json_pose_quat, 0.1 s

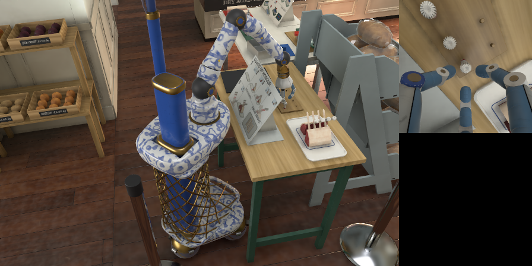R 463 -240 84, 13 -11 -99, -20 -98 8, 34, tips 0 -25 146, 22 13 147, -21 13 147. Base. Camera -966 -855 1182, 56 49 -66, 63 -78 -5
{"arm": {"position": [0.463, -0.240, 0.084], "rotation": [0.048, 0.992, -0.096, 0.072], "gripper": 0.034, "thumb": [0.000, -0.025, 0.146], "index": [0.022, 0.013, 0.147], "middle": [-0.021, 0.013, 0.147]}, "base": [0.000, 0.000, 0.000]}

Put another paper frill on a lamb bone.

{"arm": {"position": [0.465, -0.241, 0.067], "gripper": 0.031, "thumb": [0.000, -0.023, 0.147], "index": [0.019, 0.011, 0.147], "middle": [-0.018, 0.011, 0.147]}}
